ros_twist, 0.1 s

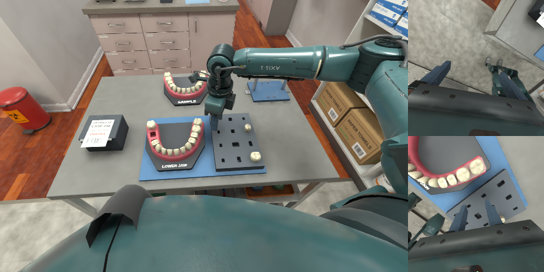R 470 -202 967, 0 0 -100, 76 -65 0, 40. L 366 443 1153, 0 0 -100, 0 -100 0, 110. Base. Head -20 52. Camera 100 -25 1407, 58 -21 -79, -34 -94 0

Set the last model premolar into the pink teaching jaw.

right_twist: {linear: {x: -0.034, y: -0.226, z: -0.001}, angular: {x: 0.02, y: 0.07, z: 0.73}}
right_gripper: {position: 0.040}
left_twist: {linear: {x: 0.000, y: 0.000, z: 0.000}, angular: {x: 0.00, y: 0.00, z: 0.00}}
left_gripper: {position: 0.110}
cmd_vel: {linear: {x: 0.000, y: 0.000}, angular: {z: 0.00}}
head: {pan: 0.00, tilt: 0.00}
